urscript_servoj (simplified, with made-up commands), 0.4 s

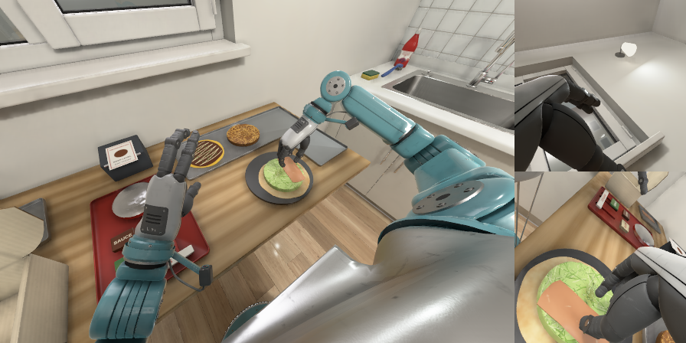R joints 28 66 -6 109 103 -89 -54, 409 -338 68, 0 0 -100, 16 99 0, 17, tips 15 25 124, 15 72 125, 7 44 73. L joints 15 9 -46 134 -17 -16 18, 413 -72 209, 75 -64 -20, -8 22 -97, 96, tips 15 12 123, 21 -106 124, 4 -106 125. Torso joints 243. Base. Head -34 49. Camera 160 -44 444, 55 -37 -75, -56 -83 0
right: servoj([0.4913, 1.1507, -0.1011, 1.9081, 1.8008, -1.5507, -0.9507])
right: rq_move(209)
right: set_thumb([0.015, 0.025, 0.124])
right: set_index([0.015, 0.072, 0.125])
right: set_middle([0.007, 0.044, 0.073])
left: servoj([0.2564, 0.1604, -0.7983, 2.3422, -0.3004, -0.2854, 0.3057])
left: rq_move(0)
left: set_thumb([0.015, 0.012, 0.123])
left: set_index([0.021, -0.106, 0.124])
left: set_middle([0.004, -0.106, 0.125])
set_torso([0.243])
set_base([0.000, 0.000, 0.0000])
set_head([-0.5993, 0.8494])

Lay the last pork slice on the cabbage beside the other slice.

right: servoj([0.6366, 1.2305, -0.0563, 1.8378, 1.9361, -1.6973, -0.9278])
right: rq_move(212)
right: set_thumb([0.015, 0.024, 0.124])
right: set_index([0.015, 0.069, 0.125])
set_base([0.000, 0.000, -0.0003])
